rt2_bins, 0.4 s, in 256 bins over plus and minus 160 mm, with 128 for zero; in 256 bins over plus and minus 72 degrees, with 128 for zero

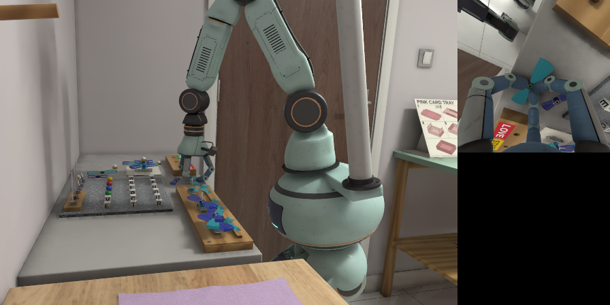R 272 -89 -1, 1 0 -100, 99 10 1, 7, tips 0 -19 132, 7 4 133, -7 4 133. Base. Camera 333 1022 314, -15 -97 -19, -99 14 4

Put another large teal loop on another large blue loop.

0 128 128 135 128 128 128 255 128 128 128 128 128 128 128 128 128 128 128 128
